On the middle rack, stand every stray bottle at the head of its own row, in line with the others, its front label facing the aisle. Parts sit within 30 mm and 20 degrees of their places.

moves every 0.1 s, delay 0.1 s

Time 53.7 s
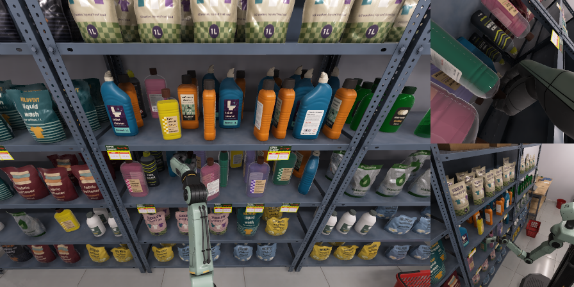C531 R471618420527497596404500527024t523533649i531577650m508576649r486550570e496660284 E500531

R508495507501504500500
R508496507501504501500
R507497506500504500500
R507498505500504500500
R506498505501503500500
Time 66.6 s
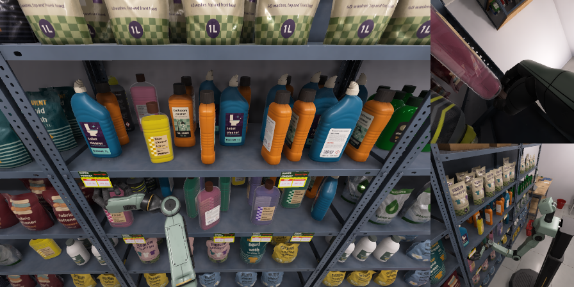C531 R400618369430473566431500427025t522534649i531578650m508577649r486550569e489662278 E500531

R506498480500501501500
R506497481500502501500
R506498483500503501500
R505498485501504500500
R503498490501505500500
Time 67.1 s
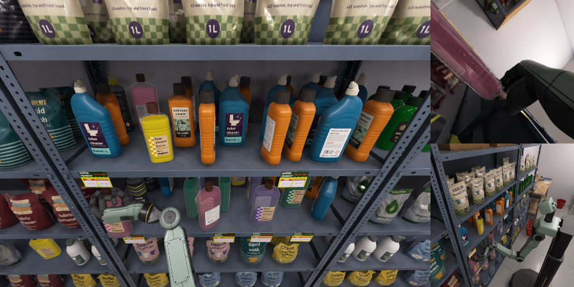C531 R403618359432473568429500429025t522534649i531578650m508577649r486551567e492666268 E500531

R502497496500506501500
R499498502500506501500
R497497507501506501500t498529490m500487496r500501500
R496498512500505500500
R494498516500504500500
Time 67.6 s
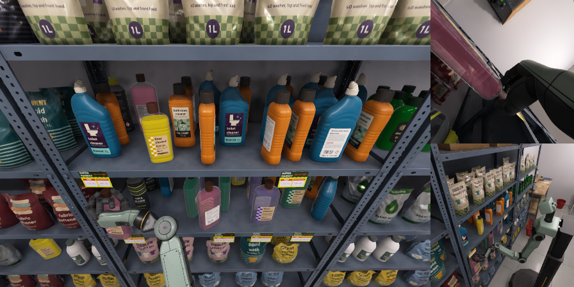C531 R403618358440472575422500438025t522534649i531578650m508577649r486551567e493667263 E500531

R493498519500503500500
R493498520500503500500
R493498519
R494497518
R495497517
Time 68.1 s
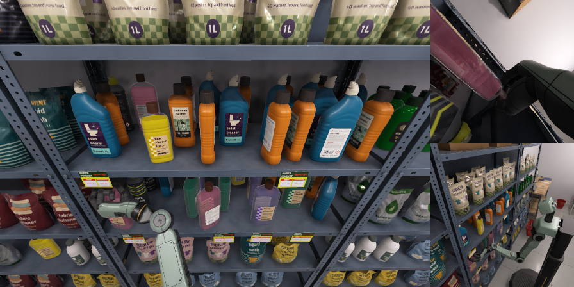C531 R399618369444472578418500442025t521534648i531578650m509578650r486552567e489665269 E500531

R495497516
R495497514500499500500
R496498512
R497498510
R498499508500499500500
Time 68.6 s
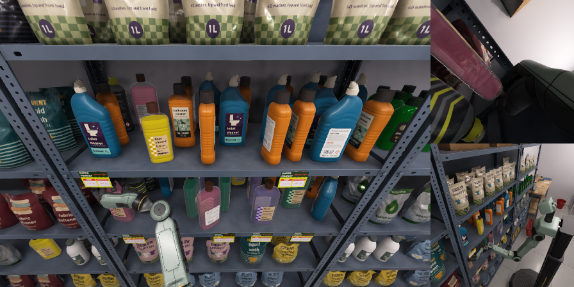C531 R396618378444472578419500441025t521534648i531578650m509578650r486552567e486662277 E500531

R499499505t498528490i498485495
R499501503
R500503501
R500504500
R500503499
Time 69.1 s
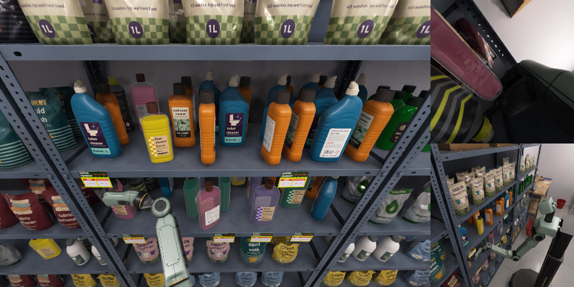C531 R396620381443472577419500441025t520534648i532577650m509578650r486552567e485661279 E500531

R500504499t498522493i498489497m499490496
Rt500507498i499496499m500496499
Rt501500500i500501500m501500500
R500502500t501500500m500501500
Rt501500500i500501500
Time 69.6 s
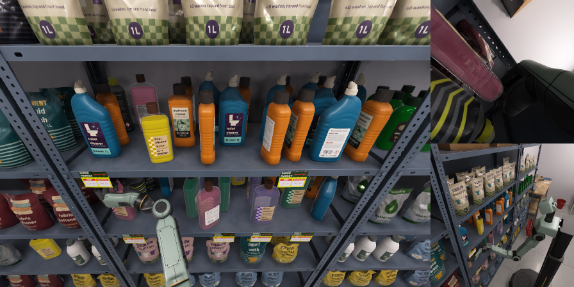C531 R395621381443472577419500441027t519532649i531578650m509578650r486552567e485661279 E500531

Ri500501500m500501500
Rt501498500i500503500m500503500
Rt501497500i500505500m500506500r500498504
Rt500497500i500504500m500504500r500497507
Rr500497508
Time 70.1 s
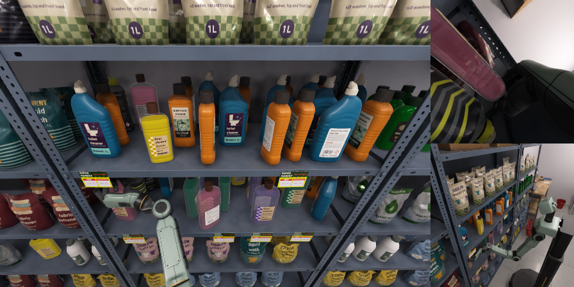C531 R395622381443472577419500441033t520530649i531582650m508582650r486551568e485661279 E500531

Ri500501500r500499507
R500500500t500496500i499504500m500504500r500500505
Rt500493500i499508500m500507500r500500504
Rt500493500m500507500
hold
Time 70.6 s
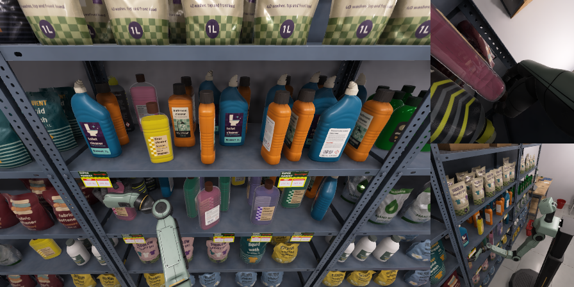C531 R395622381443472577419500441044t520525649i531587650m509588650r486549578e485661279 E500531

hold
hold
hold
hold
hold
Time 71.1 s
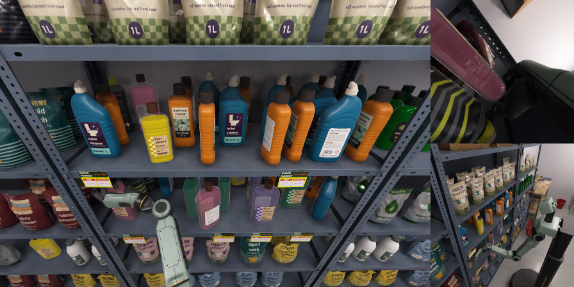C531 R395622381443472577419500441052t520521649i530592650m509592650r486549580e485661279 E500531

hold
R501501498
R503502495
R506503489
R508503483
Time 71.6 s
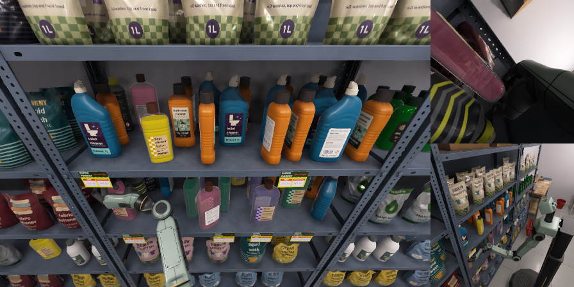C531 R396622380443472577419500441052t520521649i530592650m509592650r486549580e486662278 E500531

R509503478
R509501474500499500500
R507499474
R505498478
R503498485
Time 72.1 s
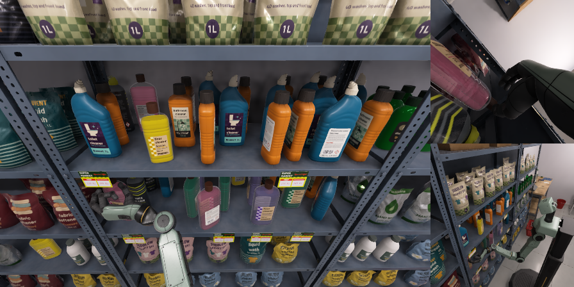C531 R400623367442473577420500440052t520521649i530592650m509592650r486549580e490666268 E500531

R501499492
hold
R500499500
hold
R501499500500499500500
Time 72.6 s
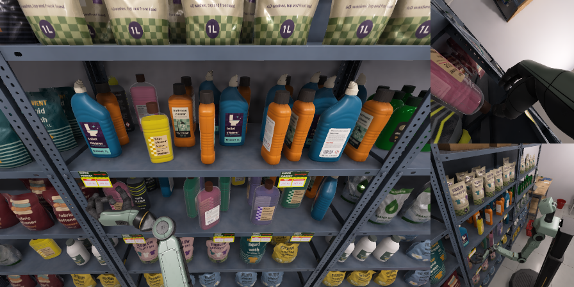C531 R401623363442473577420500440052t520521649i530592650m509592650r486549580e492667264 E500531

hold
R500500500
hold
R500500501 B499500500
R500500504 B497500500
R500500506 B495500500
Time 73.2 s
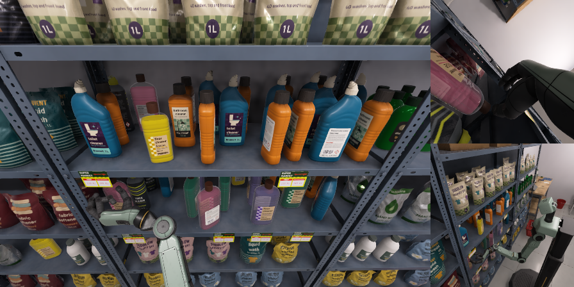C531 R401623363442473577420500439052t520521649i530592650m509592650r486549580e492667264 E500531

R500500507 B493500500
R500500508 B491500500
R500500510 B489500500
R500500512 B488500500
R500499513 B487500500
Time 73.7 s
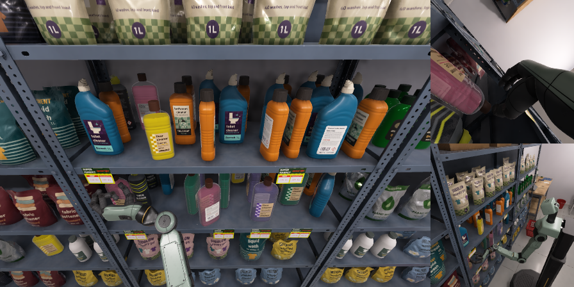C531 R401623368442473576420500439052t520521649i530592650m509592650r486549580e490666269 E500531

R500500514 B486500500
R500500515 B485500500
R500500515 B484500500
R500499515 B484500500
R500500514 B485500500
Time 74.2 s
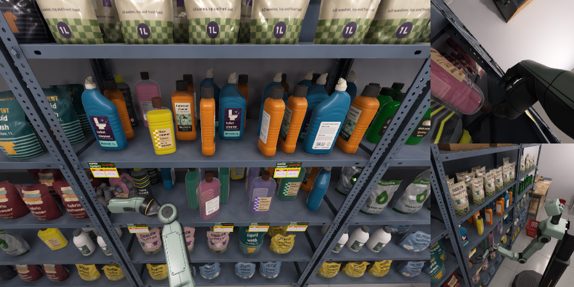C531 R401623376442473576421500439052t520521649i530592650m509592650r486549580e489664275 E500531

R500500514 B486500500
R501500514 B487500500
R501500512 B488500500
R500500511 B489500500
R500500509 B490500500
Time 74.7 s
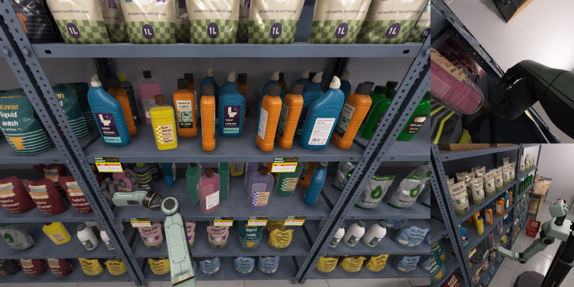C531 R401623384442473576421500439052t520521649i530592650m509592650r486549580e488661281 E500531

R500500507 B492500500
R500500505 B494500500
R500500504 B496500500
hold
hold
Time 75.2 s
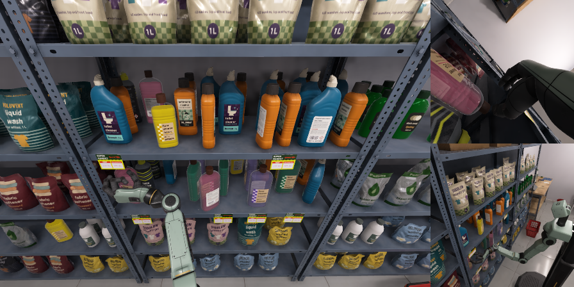C531 R401622387442473576420500439052t520521649i530592650m509592650r486549580e487659284 E500531

hold
R503500502500501500500t500501500i500499500m500499499
R507499504499502499500
R514498508497505498500
R521498513496507498500
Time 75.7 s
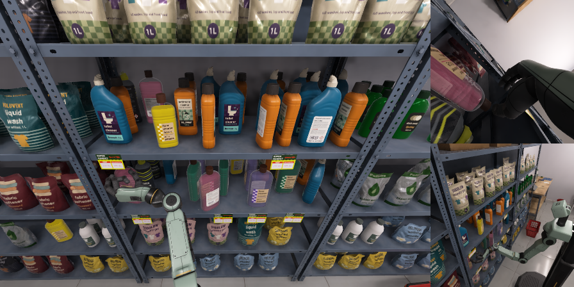C531 R404622388443474578419500441050t520521649i530591650m509591649r486549580e487659284 E500531

R527497516496508498500
R529497518496510497500
R531496520495511497500
R533496521494511498500
R536496524494513498500
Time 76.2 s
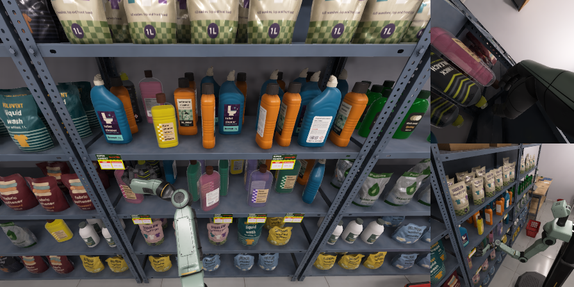C531 R420621399457484589410500457050t520522649i530591650m509591649r486549580e491660284 E500531

R537496527494514497500
R531496533494515498500
R522497538495516499500
R511499537497514499500
R502499531499511500500
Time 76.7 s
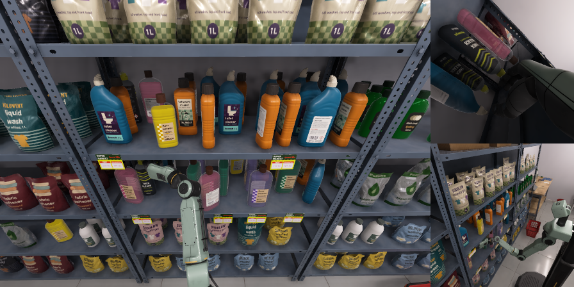C531 R437620417483495598402500483050t520521649i530591650m509591649r486549580e493657290 E500531

R498500520499507500500
R498500510500504500500
R498500504
hold
hold
